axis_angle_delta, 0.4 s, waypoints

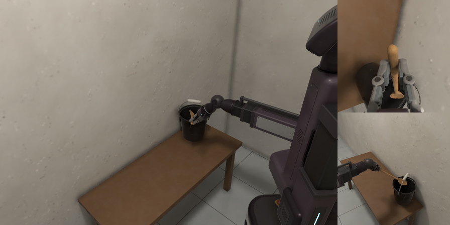R 423 551 284, 16 64 -75, 31 68 66, 11. Camera -810 659 1188, 83 2 -56, -1 -100 -4

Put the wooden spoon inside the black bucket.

position: 7.4 2.9 1.0; rotation: 0.32 0.63 -0.71 26.1; gripper: 0.6
